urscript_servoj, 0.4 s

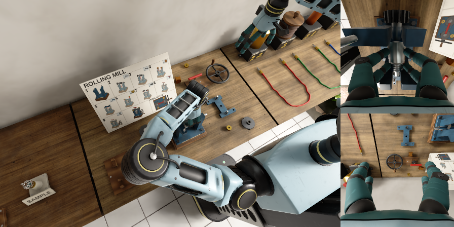R joints 133 25 -111 76 127 -99 -43, 490 -129 395, 0 0 -100, 0 100 0, 112, tips 19 -66 131, 19 66 131, -19 66 131, -19 -66 131. L joints -48 129 48 127 -73 70 63, 381 193 175, 0 0 -100, 100 0 0, 27, tips 19 20 131, 19 -23 131, -19 -22 132, -19 21 131. Torso joints 713. Base. Camera 150 423 915, 35 -20 -91, -43 -90 4
servoj([2.3240, 0.4429, -1.9358, 1.3271, 2.2188, -1.7339, -0.7577]) # right
rq_move(0) # right
set_thumb([0.019, -0.066, 0.131]) # right
set_index([0.019, 0.066, 0.131]) # right
set_middle([-0.019, 0.066, 0.131]) # right
set_ring([-0.019, -0.066, 0.131]) # right
servoj([-0.8363, 2.2499, 0.8299, 2.2089, -1.2819, 1.2214, 1.1026]) # left
rq_move(194) # left
set_thumb([0.019, 0.020, 0.131]) # left
set_index([0.019, -0.023, 0.131]) # left
set_middle([-0.019, -0.022, 0.132]) # left
set_ring([-0.019, 0.021, 0.131]) # left
set_torso([0.713])
set_base([0.000, 0.000, 0.0000])

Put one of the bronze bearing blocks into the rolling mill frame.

servoj([2.3237, 0.4411, -1.9357, 1.3248, 2.2189, -1.7345, -0.7581]) # right
servoj([-0.6514, 2.1292, 0.9109, 2.1854, -1.1147, 1.4636, 0.9947]) # left
rq_move(119) # left
set_thumb([0.019, 0.037, 0.131]) # left
set_index([0.019, -0.039, 0.131]) # left
set_middle([-0.019, -0.038, 0.130]) # left
set_ring([-0.019, 0.038, 0.131]) # left
set_base([0.000, 0.000, -0.0002])
